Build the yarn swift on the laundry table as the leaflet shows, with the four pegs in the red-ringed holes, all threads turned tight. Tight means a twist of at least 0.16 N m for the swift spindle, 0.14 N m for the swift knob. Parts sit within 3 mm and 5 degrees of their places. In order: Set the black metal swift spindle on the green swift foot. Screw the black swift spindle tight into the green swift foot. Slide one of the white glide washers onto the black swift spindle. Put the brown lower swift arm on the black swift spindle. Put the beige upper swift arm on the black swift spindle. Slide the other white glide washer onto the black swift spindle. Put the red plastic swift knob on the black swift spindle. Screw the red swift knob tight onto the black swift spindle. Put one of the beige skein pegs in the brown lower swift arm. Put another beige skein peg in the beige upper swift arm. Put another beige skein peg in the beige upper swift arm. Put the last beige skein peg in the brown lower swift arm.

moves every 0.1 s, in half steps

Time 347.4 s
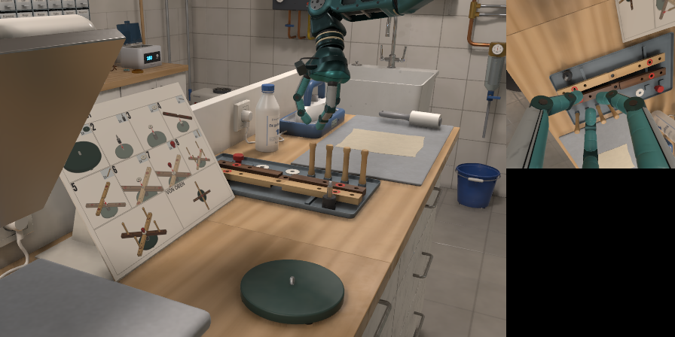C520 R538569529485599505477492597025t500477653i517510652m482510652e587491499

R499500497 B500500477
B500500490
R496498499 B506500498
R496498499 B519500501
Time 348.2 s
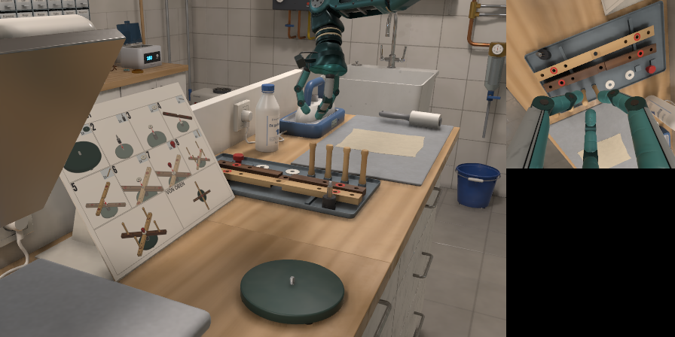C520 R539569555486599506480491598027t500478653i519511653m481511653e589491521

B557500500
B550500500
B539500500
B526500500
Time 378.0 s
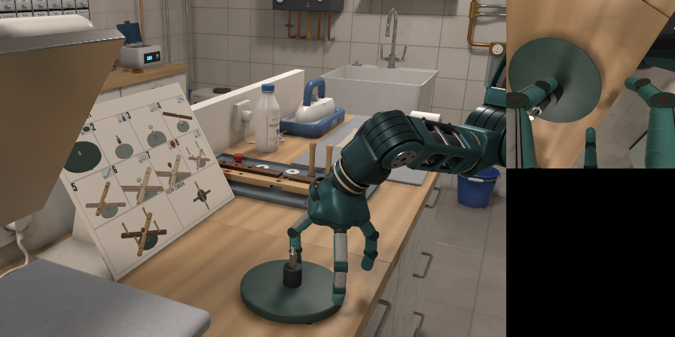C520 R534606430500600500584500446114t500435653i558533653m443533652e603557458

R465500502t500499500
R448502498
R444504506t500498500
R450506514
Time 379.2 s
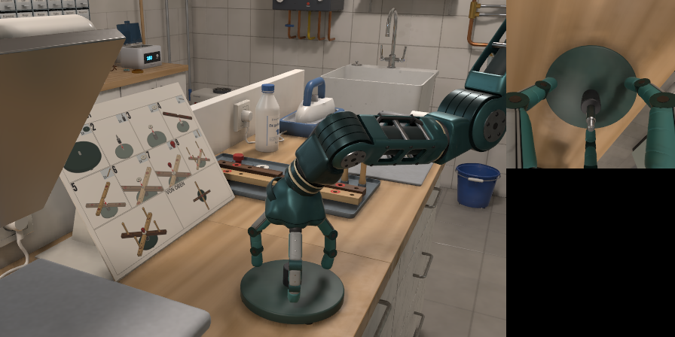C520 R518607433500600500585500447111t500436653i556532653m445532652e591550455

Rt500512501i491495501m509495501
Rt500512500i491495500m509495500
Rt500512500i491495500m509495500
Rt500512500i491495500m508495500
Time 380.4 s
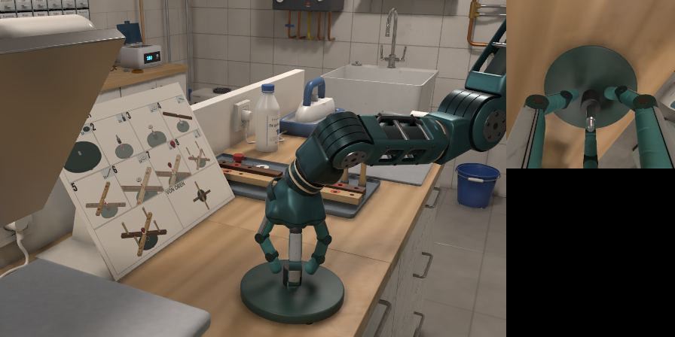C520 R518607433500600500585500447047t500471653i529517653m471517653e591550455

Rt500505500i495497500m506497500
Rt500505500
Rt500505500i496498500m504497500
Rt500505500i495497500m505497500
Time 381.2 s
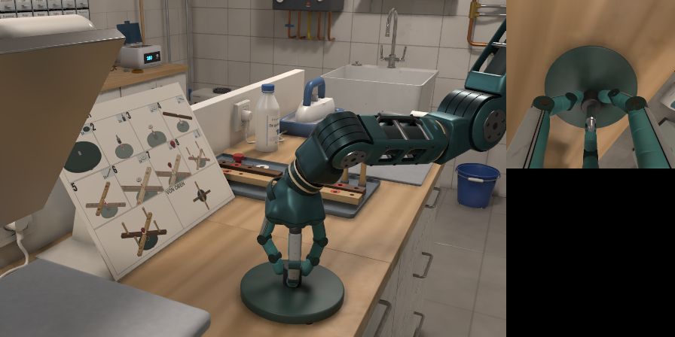C520 R518607433500600500585500447027t500478653i519511653m481511653e591550455

Rt500516494i484490491m517490491
Rt500528486i470482478m531482478
R501500502500502500500t500535478i461477467m539477466
R500498500500516500500
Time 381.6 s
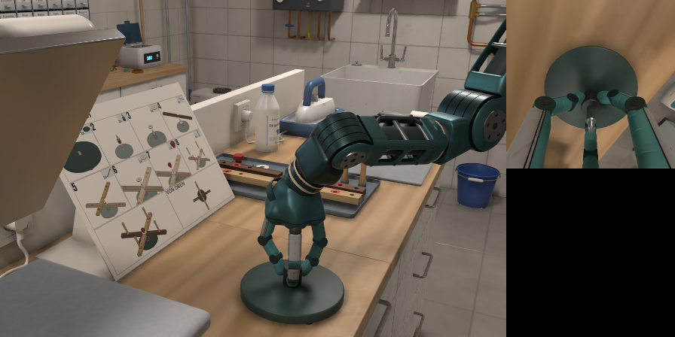C520 R518608433500600500584500446023t500481652i517510652m483510652e591550455

R500498500500530500500t500533479i462478468
R502498499500536500500t500532479
R502498499500536500500
R500498500500536500500
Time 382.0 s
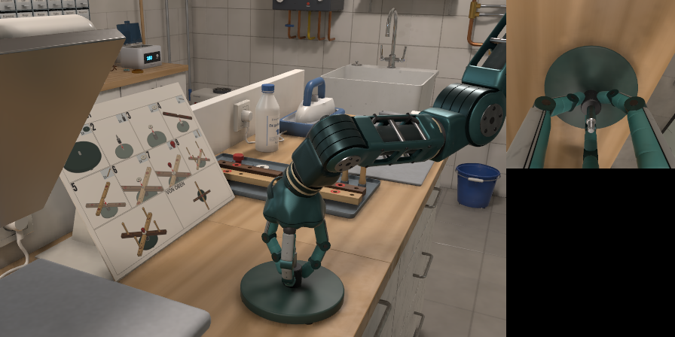C520 R518608433500600500569500427022t500481652i517510652m483510652e588546453

R500498500500538500500
R502498499500538500500
R502498499500538500500
R500498500500536500500
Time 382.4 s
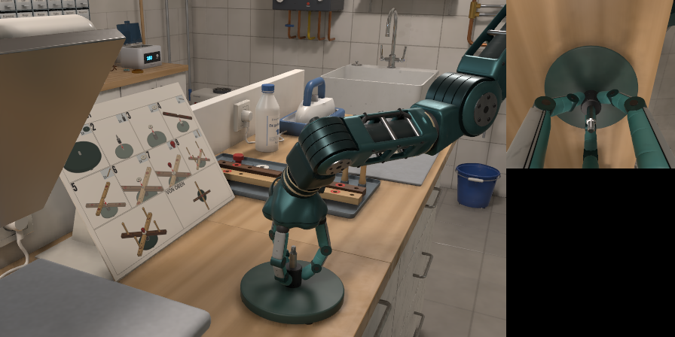C520 R518608433500600500546500411022t500481652i517510652m483510652e583541450

R500498500499536498500
R502498499499538498500
R501498497500538500500
R499498498500536500500
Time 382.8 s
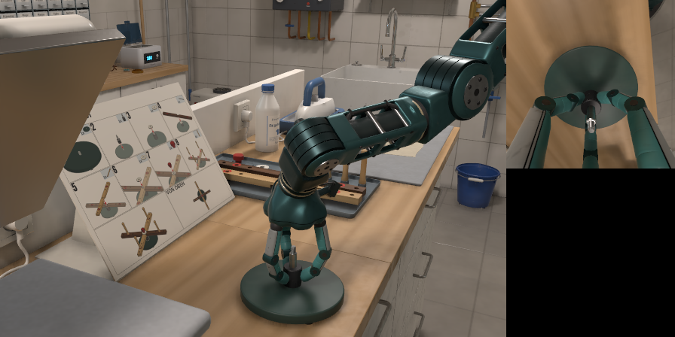C520 R518608433500600500523500403022t500481652i517510652m483510652e577534447

R499498498500534500500
R502498499500522500500
hold
hold
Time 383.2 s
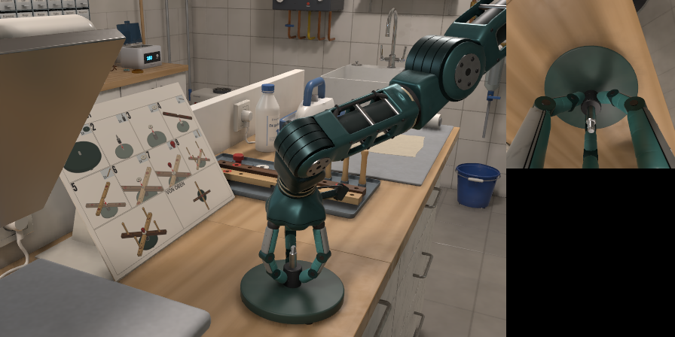C520 R518608433500600500503500400022t500481652i517510652m483510652e573527445

R500496500t500525486i470482478m531482477
Rt500509496i489493494m512493494
Rt500499500i500500501m500500501
Rt500499500i501500500m499500500
Rt500499500i501501500m499501500
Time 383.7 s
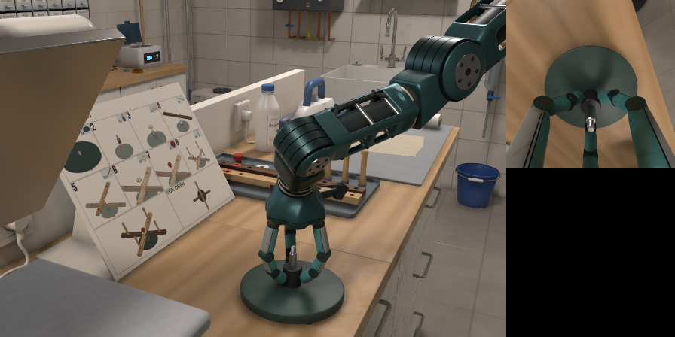C520 R518607433500600500503500400027t500479652i519511653m481511653e573527446

R500498500500496500500t500499499i501501499m499501499
R499500498500474500500t500496499i503502499m496502499
R502502499500450500500t500495500i504502500
R503502501500434500500i503502500
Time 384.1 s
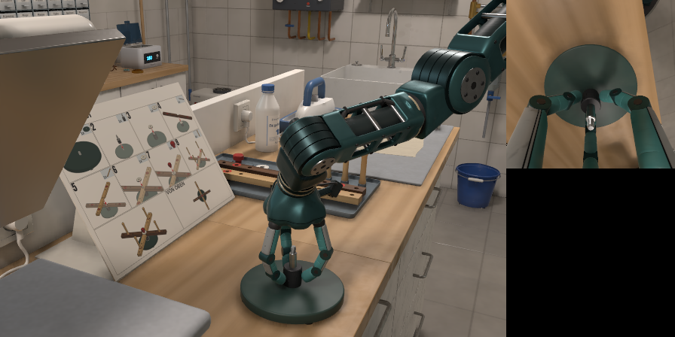C520 R518607433500600500522500402034t500475652i522513652m478513652e578534447

R503500501500422500500i501501500
R501500502500410500500
R501500502500404500500
R501500502500404500500
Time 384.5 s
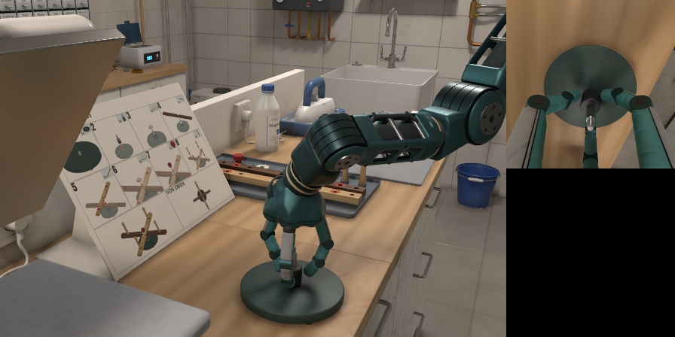C520 R518607433501600500576500435037t500473652i523513652m477513652e589548454

R501500502498404501500
R501500502498404501500
R501500502500406500500
R500500500500418500500
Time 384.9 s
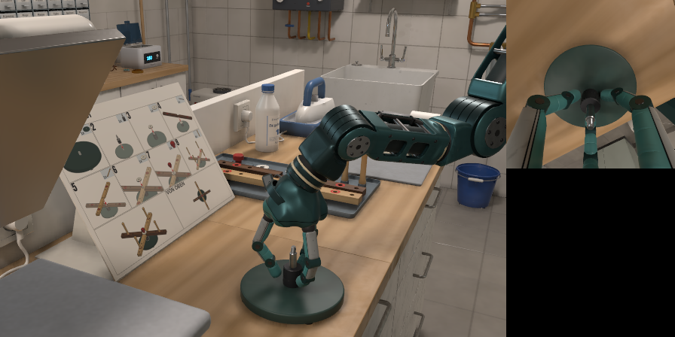C520 R518607433501600500600499501037t500473652i523513652m477513652e595554461

R498500501498452501500
R498500501498484501500
hold
R500500500500500500500
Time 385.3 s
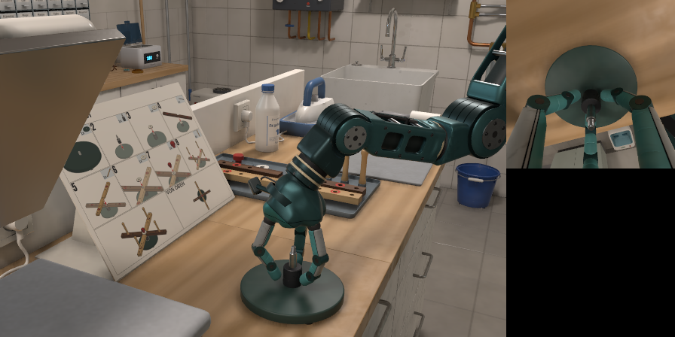C520 R518607433500600500597500522037t500473652i523513652m477513652e596555463

hold
Rt500503500i498499500m502499500
Rt500504500i496498500m504498500
Rt500504500
Rt500504500i496498500m504498500
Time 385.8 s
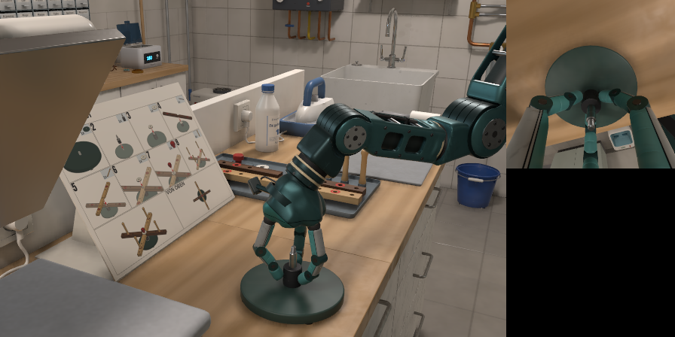C520 R518607433500600500597500522029t500477652i520512652m480512652e595555463

Rt500504500i496498500m504498500
Rt500504500i501500500m504498500
Rt500506497i491495496m508495496
Rt500519490i475486485m524486485
Rt500524486i469482479m529483479
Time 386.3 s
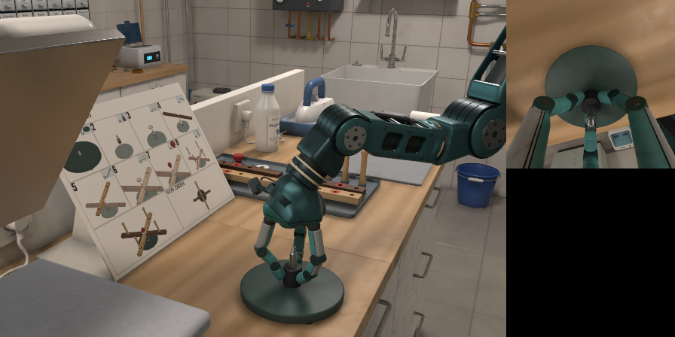C520 R518607433500600500597500522023t500481651i518510652m483510652e595555463

Rt500522487i471483480m528484480
R500498500500504500500t500522488m528484481
R501498502500516500500
R501498502500530500500
R500498500500536500500
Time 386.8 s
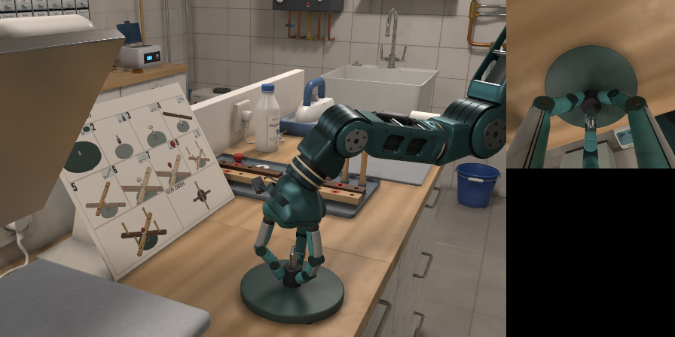C520 R518607433500600500599500511023t500481651i518510652m483510651e595555462

R501498502500538500500
R501498502500538500500
R502498499500538500500t500523487i470483479m529483479
R502498499500538500500t500526485i467481475m532482476
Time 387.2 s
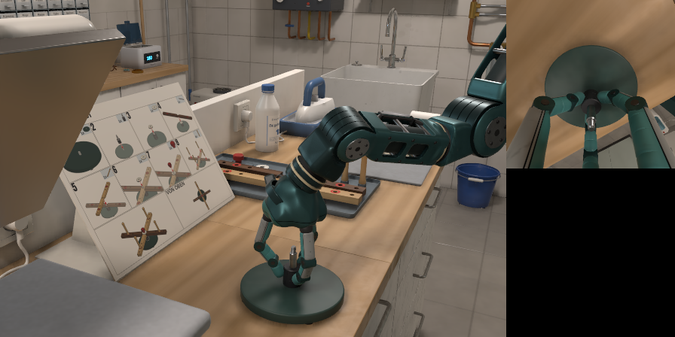C520 R518607433500600500599500483023t500481651i518510652m483510651e594553460

R503498501500538500500t500529482i464479471m535480471
R503498501500538500500t500530480i462478468m537479469
R503498501502538499500i462478469
R503498501502538499500t500530481
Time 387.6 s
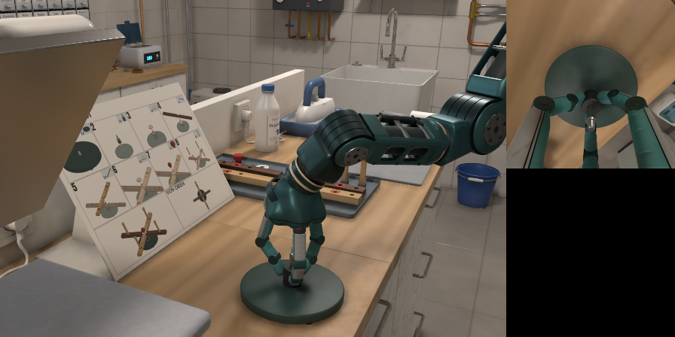C520 R518607433500600500590500457022t500481651i518510651m483510651e592551457

R503498501500538500500
R503498501500540500500
R500498500500488500500
hold
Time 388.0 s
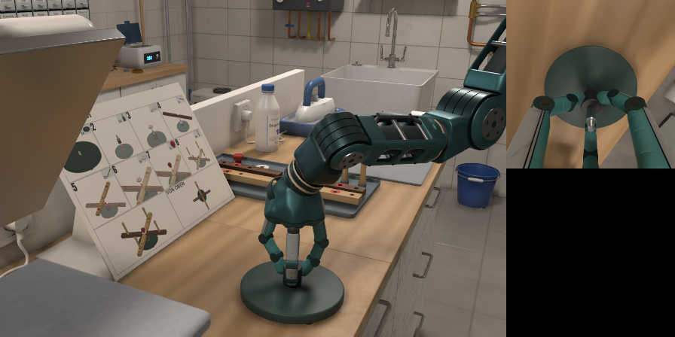C520 R518607433500600500584500446022t500481651i517510651m483510651e590550455

hold
hold
hold
R500498500500506500500
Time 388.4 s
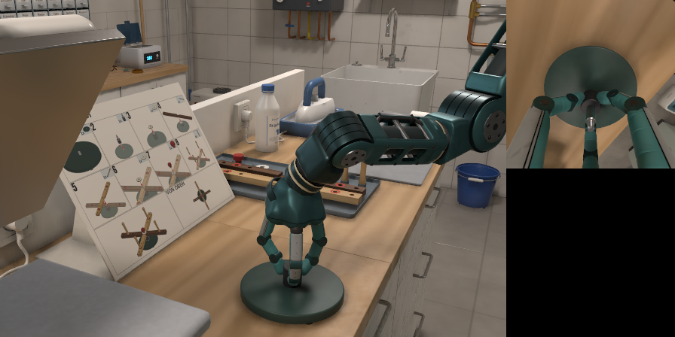C520 R518607433500600500586500450022t500481651i517510651m483510651e591550456

R500498500500510500500
hold
hold
hold
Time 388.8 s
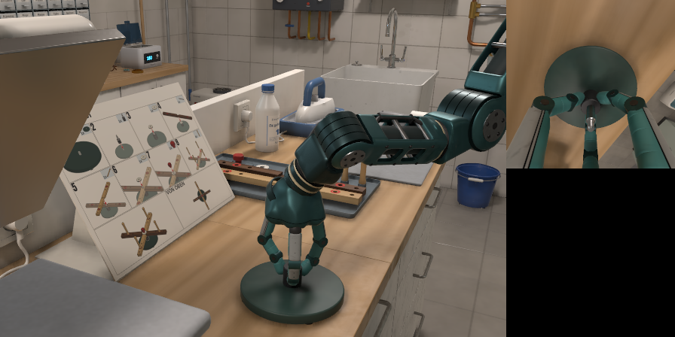C520 R518607433500600500584500446022t500481651i517510651m483510651e591550455

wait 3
Ri464479470
R500498500500502500500
hold
hold
R500498500500508500500
R500498500500512500500
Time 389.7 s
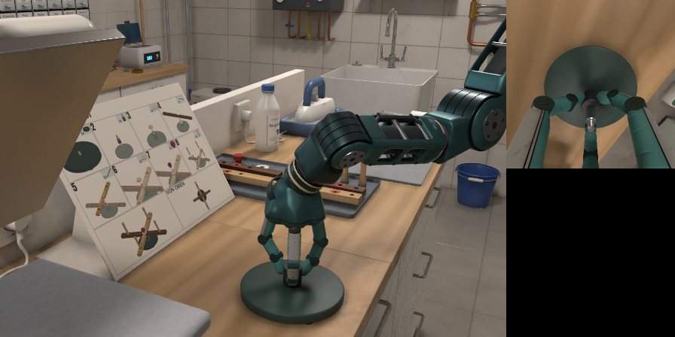C520 R518607433500600500582500443022t500481651i517510651m483510651e590549455

hold
R500498500500504500500
hold
hold
R502498499500508500500
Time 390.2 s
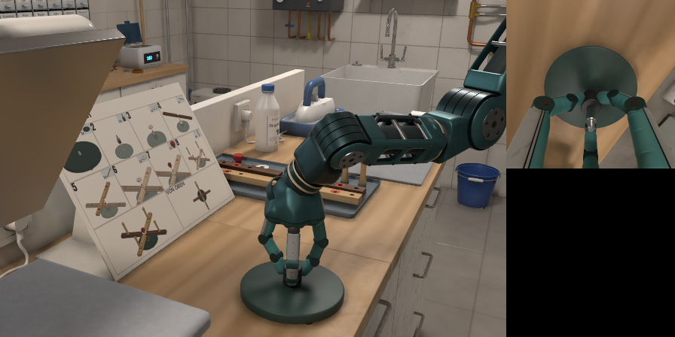C520 R518607433500600500581500442022t500481651i517510651m483510651e590549455

R502498499500514500500
hold
hold
R502496499t500524487i471483480m530482479
Rt500508497i489493495m511493495
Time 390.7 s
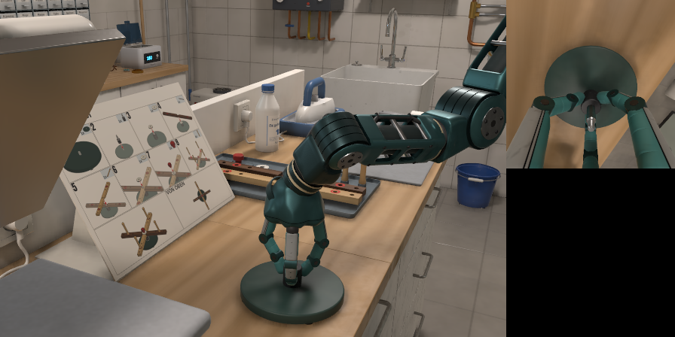C520 R518607433500600500579500439023t500481651i517510652m483510652e589549454

Rt500499500i500500501m500500501
R502496499t500499500i501500500m499500500
Rt500499499i501501499m499501499
R500494500t500499499i501501499m499501499
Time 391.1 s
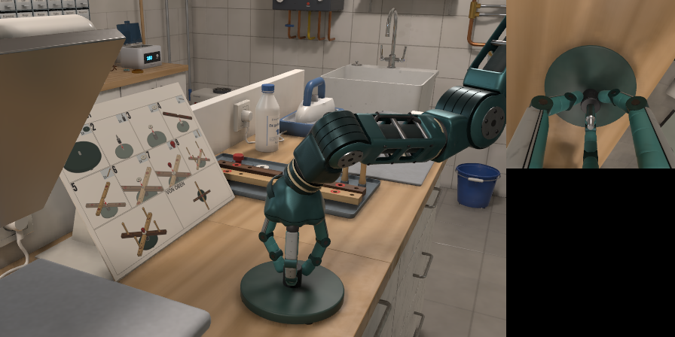C520 R518607433500600500578500437028t500478652i520511652m481511652e589548454

R500468500t500495499i505503499m495503499
R501436504t500491500i507504500m493504500
R501412516t500493501
R504406536500502500500
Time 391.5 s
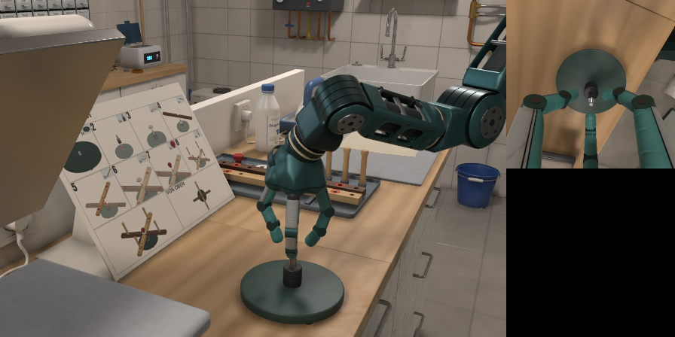C520 R518592435500600500578500437043t500470652i526515652m474515652e589548455

R507426572500506500500i501501501
R510456609502508499500m499500501
R511476628501510497500
R510484630501510497500
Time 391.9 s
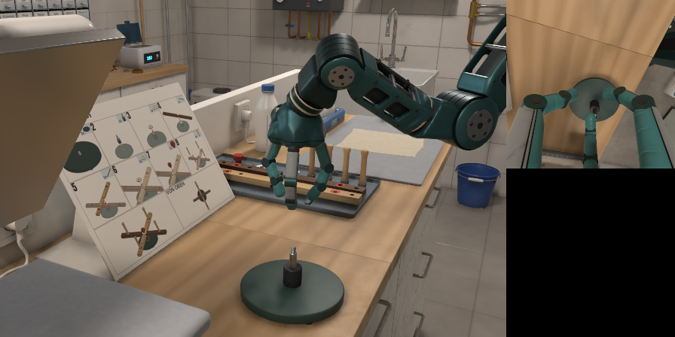C520 R519583454500600499574500433045t500469652i527515653m473515653e590552464

R511488628502508499500
R512490626502508499500
R512488626502510499500
R512488626500510500500
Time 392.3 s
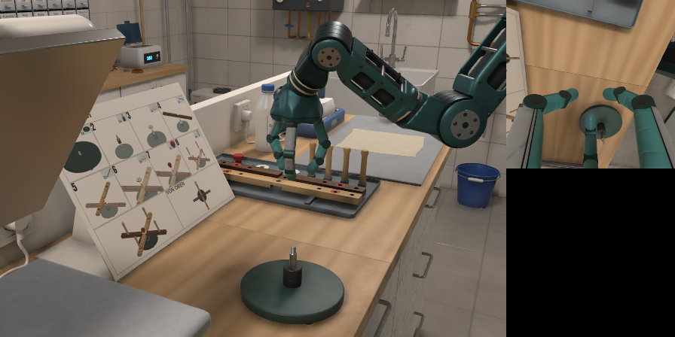C520 R522580486500600500569499428045t500469652i527515653m473515653e591554476

R509486626501508502500
R508486627503508501500
R509486626502510499500
R511488628500510500500
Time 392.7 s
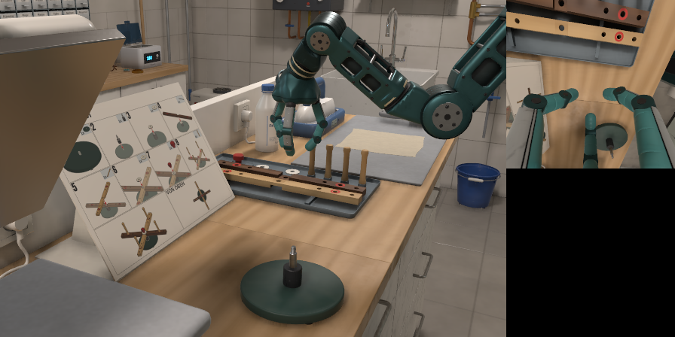C520 R524577513500600500564499423045t500469652i527515653m473515653e590554488

R511488628501508502500
R509486626503508501500
R511486625502510499500
R511486625500510500500
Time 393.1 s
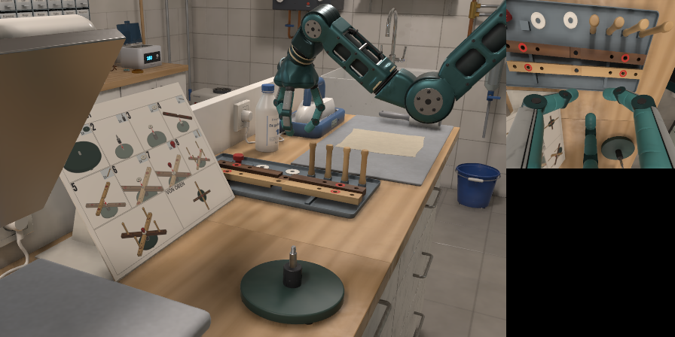C520 R526574541501600500559499419045t500469652i527515653m473515653e588550501

R511488625501508502500
R511488620501508502500
R510488609501508502500
R508490595503506501500
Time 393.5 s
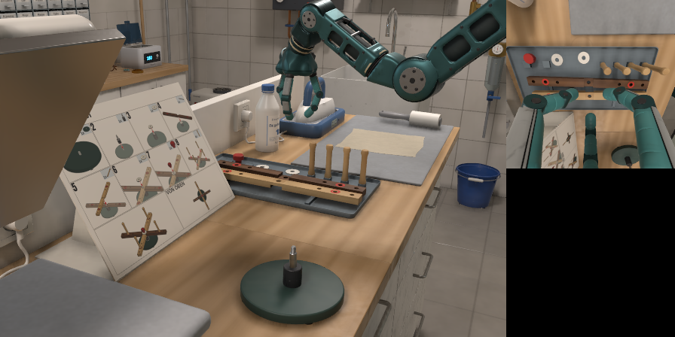C520 R528572566500600499554500416045t500469652i527515653m473515653e586543515

R506492578503506501500
R505492562
R502494535
R501498512500502500500
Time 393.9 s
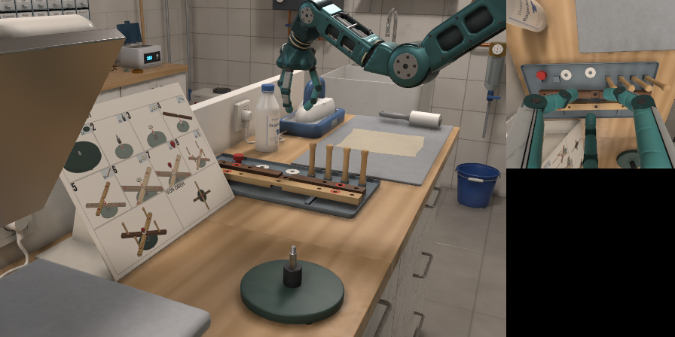C520 R528571577500600500552500415045t500469652i527515653m473515653e585537522

hold
hold
hold
hold
R499502498
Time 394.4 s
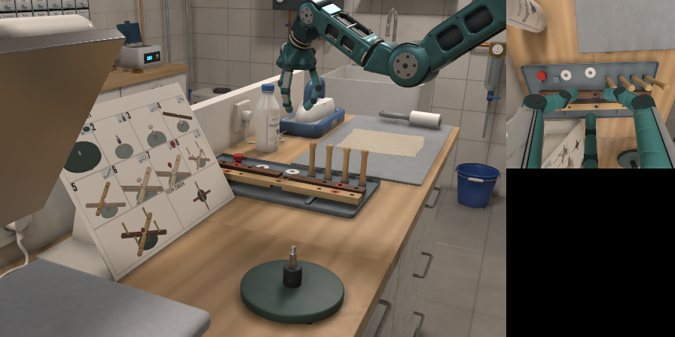C520 R528571577500600500551500414045t500469652i527515653m473515653e585537522

hold
hold
hold
R500504500
R500512500e502514499
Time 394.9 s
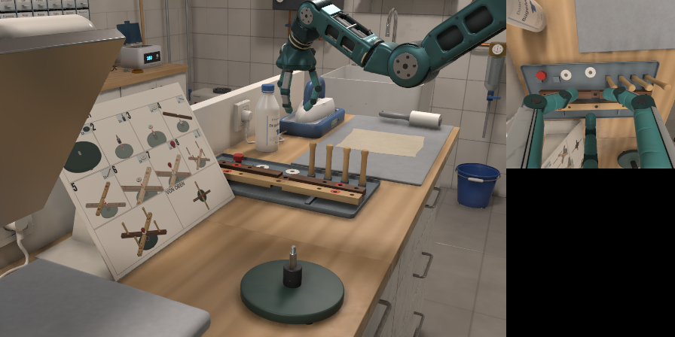C520 R528571576500600500551500414045t500469652i527515653m473515653e585537522

R500526500e500530500
R500540500e500542500
R501550502e502546499
R501556502e503548498
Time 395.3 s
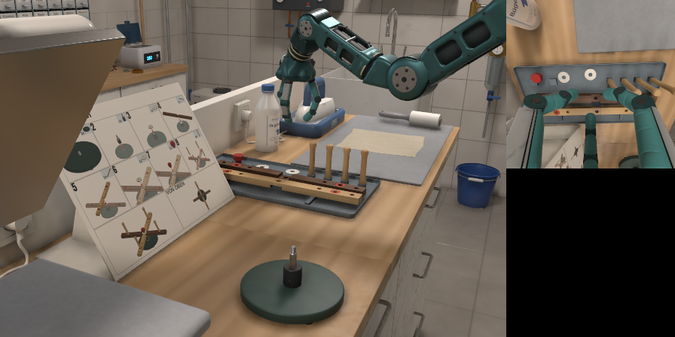C520 R528580576500600500551500414045t500469652i527515653m473515653e585545522

R500548500e502546499
R500544500e502544499
R500542500e502542499
R500542500e502542499
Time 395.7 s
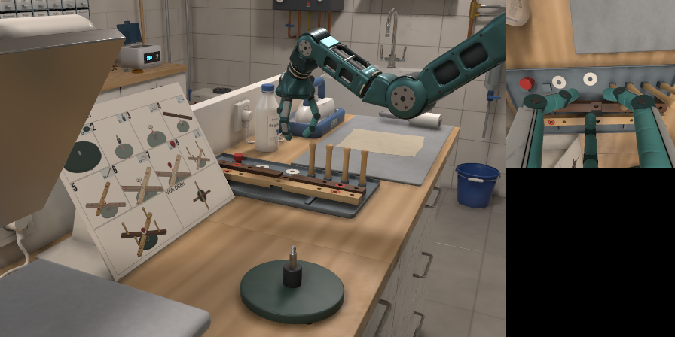C520 R528590576500600500551500414045t500469652i527515653m473515653e586554522

R500542500e500542500
R500538500e500542500
R500538500e500542500
R500542500e500544500
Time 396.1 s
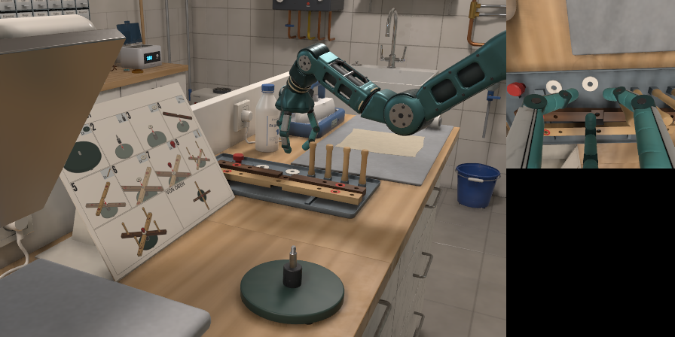C520 R528599576500600500551500414045t500469652i527515653m473515653e586563522

R500538500e500542500
R500526500e498536501
R498512501
hold
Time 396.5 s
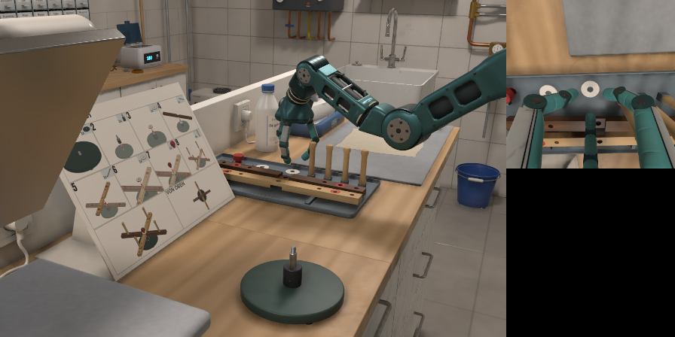C520 R528605576500600500551500414045t500469652i527515653m473515653e585571522

hold
hold
hold
R503522501
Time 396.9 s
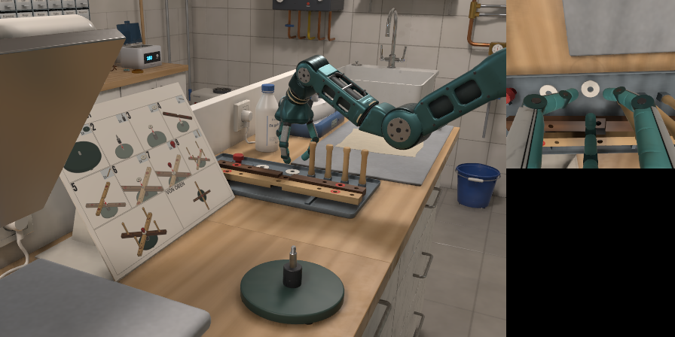C520 R528605576500600500551500414045t500469652i527515653m473515653e585570522

R504542502
R502546503
R501536502
R501522502
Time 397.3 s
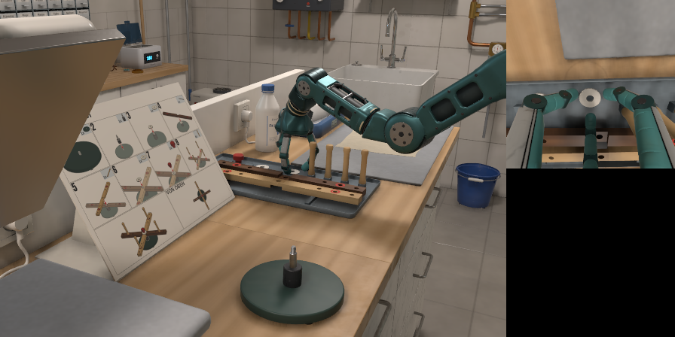C520 R529612577500600500551500414045t500469652i527515653m473515653e587572521

hold
R500502500
hold
Rt500502501i497498500m503498500
Rt500504501i495497500m505497500
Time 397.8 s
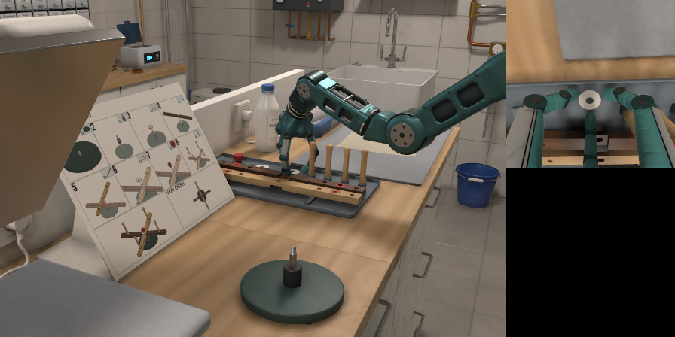C520 R529614577500600500551500414044t500470652i527515653m473515653e587573521

Rt500504500
Rt500506500i495497500m505497500
Rt500506500i495497500m506497500
Rt500505500i495497500m506497499
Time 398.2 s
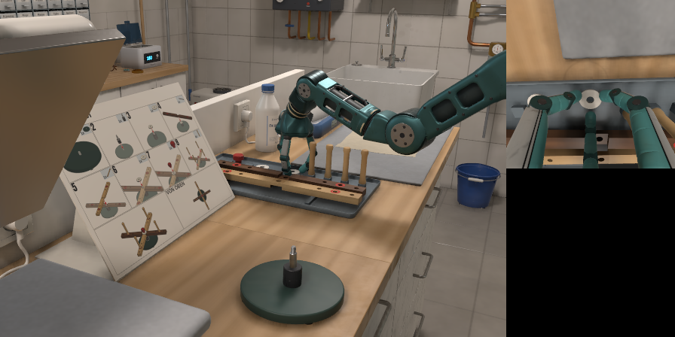C520 R528614577500600500551500414033t500476653i521512653m476514653e587573521

Rt500506500i495497500m507496499
Rt500500499i500500499m506496499
Rt500502499i497498499m502499499
Rt500505498i493496497m506496497
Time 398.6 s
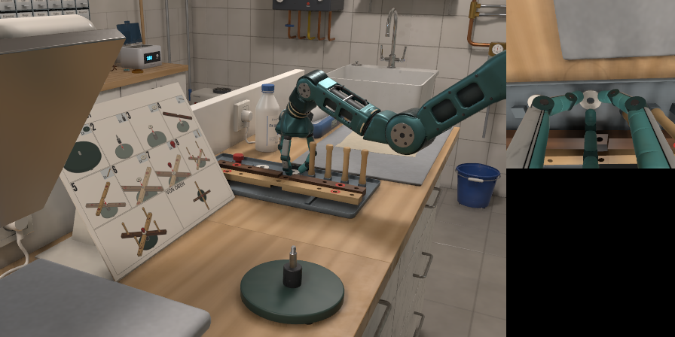C520 R529614577500600500551500414027t500479652i519511653m481511653e587573521

Rt500507498i491495496m507496496
hold
Rt500504499i492495497m507496497
Rt500504498i491495496m509495496
Rt500505497i490494495m510494495
R500500500t500506497i489494495
R500474500
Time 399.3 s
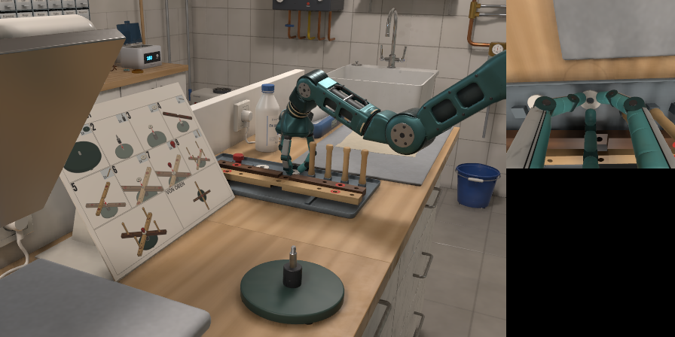C520 R529613577500600500551500414021t500483651i517510652m482510652e587573521

R499438498t500504498i491495496m509495496
R498404489t500503499i493496497m507496497
R498392472
R496396447500496500500i492495496
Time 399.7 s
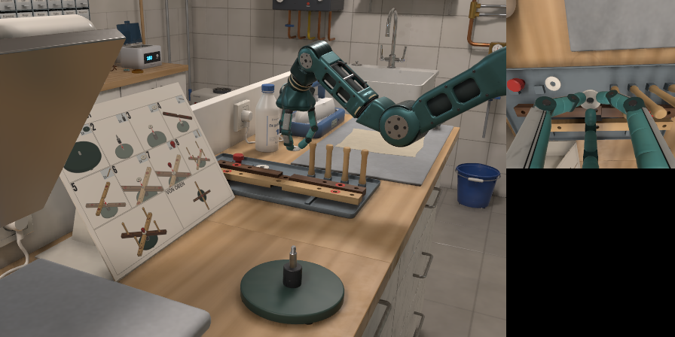C520 R528593573499600500552501414021t500482651i517510652m482510652e584569523

R493414421500492500500t500505498i491495495m509495496
R490444398499480498500i490494495m510494496
R489472382499470498500t500506497m510494495
R489490375499470498500
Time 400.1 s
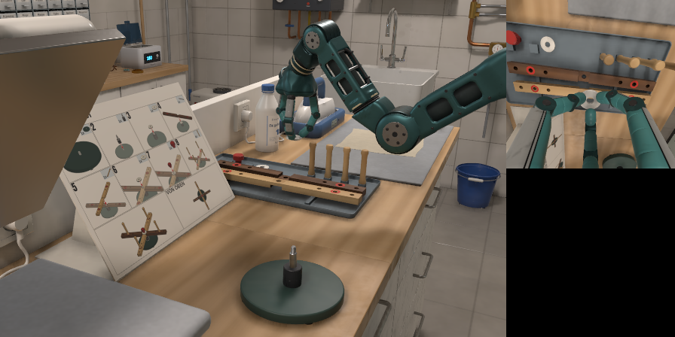C520 R527582551499600501565501424021t500482651i516510652m482510652e580570515

R489498372499474498500
R489502372499474498500
R488502374499476498500
R488502374499476498500
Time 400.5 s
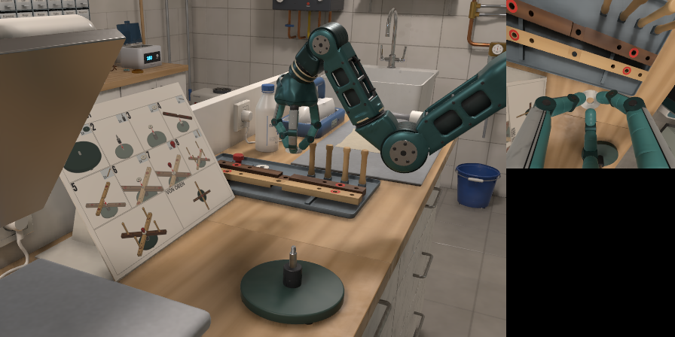C520 R524582523499600501577501437021t500482651i516510652m482510652e579575501

R489502372497476499500t500505498i491495496m509495496
R491502374497476499500t500503499i493496497m507496497
R489500375499478498500i492495496
R489500375499478498500
